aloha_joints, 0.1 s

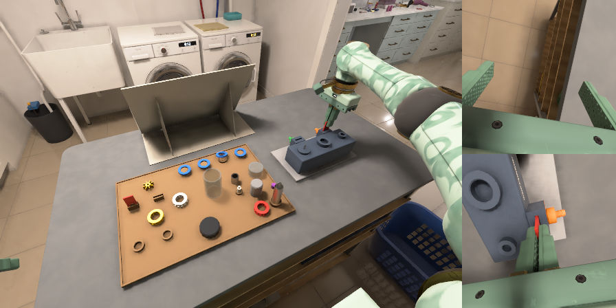R joints 86 52 -69 34 112 -109 -74, 552 -592 108, 0 1 -100, 100 0 0, 3. L joints 28 67 -26 122 80 -92 67, 476 363 80, 42 0 -91, 0 -100 0, 110. Torso joints 286. Base. Head -25 44. Camera 162 -35 525, 65 -30 -70, -42 -91 0
[0.490, 1.165, -0.448, 2.122, 1.395, -1.612, 1.178, 1.00, 1.509, 0.906, -1.197, 0.590, 1.952, -1.906, -1.299, 0.03, 0.286, 0.000, 0.000, 0.000, -0.437, 0.769]

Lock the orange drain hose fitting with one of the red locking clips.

[0.490, 1.165, -0.448, 2.122, 1.395, -1.612, 1.178, 1.00, 1.497, 0.902, -1.194, 0.586, 1.946, -1.890, -1.308, 0.00, 0.286, 0.000, 0.000, 0.000, -0.437, 0.769]
